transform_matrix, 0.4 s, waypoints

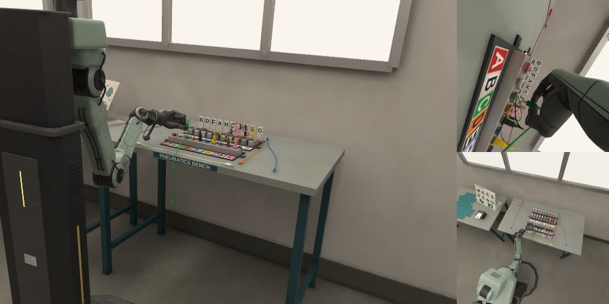R 708 -82 953, 36 -90 -24, 93 36 3, 0, tips 22 42 128, 25 67 131, 8 54 76, -13 52 67. Base. Camera -873 -837 1400, 90 31 -31, 34 -94 7
matrix: -0.057 0.931 0.360 0.708 0.236 0.363 -0.902 -0.082 -0.970 0.033 -0.241 0.953; gripper: 0.000; thumb: 0.022 0.042 0.128; index: 0.025 0.067 0.131; middle: 0.008 0.054 0.076; ring: -0.013 0.052 0.067
base: 0.000 0.000 0.000

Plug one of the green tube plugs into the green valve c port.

matrix: -0.047 0.916 0.399 0.708 0.225 0.399 -0.889 -0.081 -0.973 0.048 -0.225 0.950; thumb: 0.023 0.049 0.125; index: 0.026 0.059 0.126; middle: 0.008 0.055 0.075
